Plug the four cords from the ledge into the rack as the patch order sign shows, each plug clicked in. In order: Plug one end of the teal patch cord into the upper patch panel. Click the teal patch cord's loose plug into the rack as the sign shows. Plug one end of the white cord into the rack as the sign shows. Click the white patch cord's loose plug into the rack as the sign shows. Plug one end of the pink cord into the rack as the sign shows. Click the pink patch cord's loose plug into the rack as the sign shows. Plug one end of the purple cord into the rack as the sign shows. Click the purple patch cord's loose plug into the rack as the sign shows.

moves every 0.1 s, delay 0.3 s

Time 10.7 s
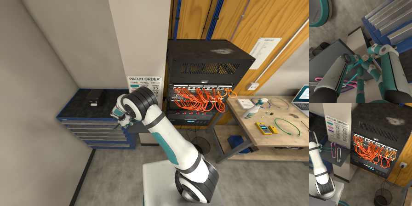C546 R440700378502597524496476597019t500486649i538488647m505510644r484522647l475492646e491565315

R503497500496496512500
R503497500496497512500
R502497500496497512500
R503497500496496513500
R503498500496496514500
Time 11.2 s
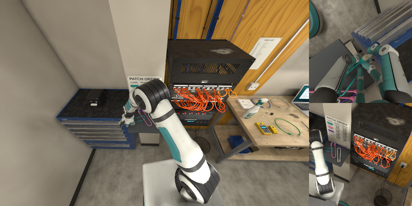C546 R440698378473595515495483598018t500488648i538488647m505511645r484522647l475492646e500560318

R503498500495495517500
R502498500494494521500
R502498501493493525500
R503499502493492526500
R503500501494493523500
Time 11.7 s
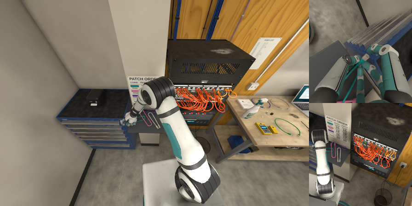C546 R441697378449586504492490599018t500488648i538488647m505512645r484522647l475492646e506561324

R502500500495495517500
R501500499497497510500
R501499499499499505500
hold
hold
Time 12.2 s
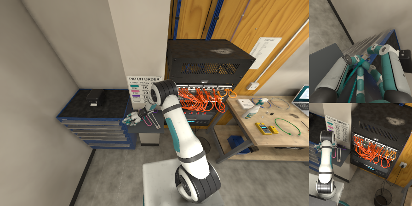C547 R440696378420558488483496598018t500488648i538488647m505512645r484522647l475492646e512573336

hold
Rt500503497i498501500r502498500l502501500
Rt500504497i498501501r503496499l504501499
hold
Rt500507496i498501500r503496498l504501498
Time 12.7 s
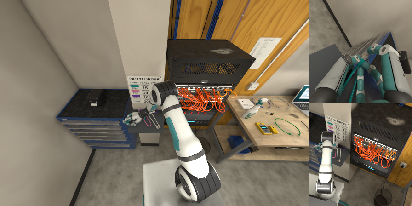C547 R440696378417555487482496598018t500488648i538488647m505512645r484522647l475492646e513574338

Rt500508496i497501500r503496498l504501498
Rt500507497l504501499
Rt500505499i497501501r502497499
Ri497501500r502497499l503501499
hold
